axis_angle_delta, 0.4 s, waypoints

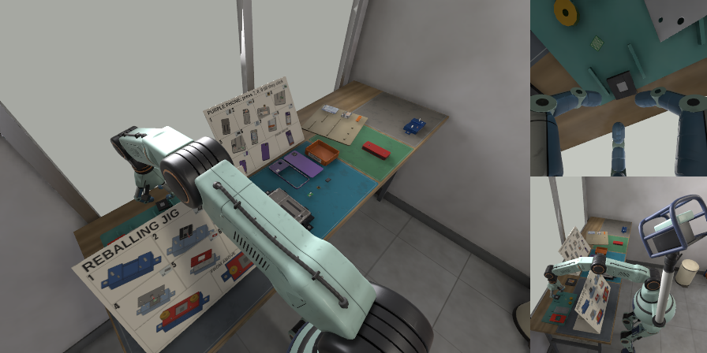R 680 51 54, 7 -5 -100, 88 47 4, 48, tips 0 -33 135, 28 16 134, -27 16 134. Base. Camera 31 155 720, 50 -47 -72, -69 -73 0

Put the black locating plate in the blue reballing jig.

position: -0.2 0.9 -0.7; rotation: 0.10 0.07 -0.99 33.1; gripper: 5.0; thumb: 0.0 0.0 -0.1; index: 0.0 0.1 -0.1; middle: -0.2 0.1 0.0
base: 0.0 0.0 0.0
